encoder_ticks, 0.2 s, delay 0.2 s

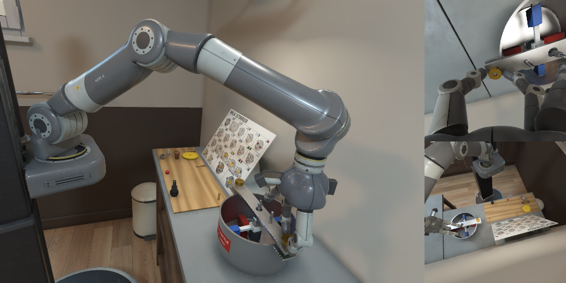R joints 48 49 -18 63 -10 83 -139, 437 -585 156, 0 0 -100, 64 77 0, 35, tips 0 -30 176, 30 124 157, 0 28 178, -30 124 157. Torso joints 778. Camera 24 -788 525, 58 73 -36, 80 -59 9
2591,2606,1843,2760,1937,2998,469,35,0,-30,176,30,124,157,0,28,178,-30,124,157,778

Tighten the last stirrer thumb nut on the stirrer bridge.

2587,2608,1834,2759,1944,2999,506,25,0,-25,176,30,124,158,0,23,178,-30,124,158,778
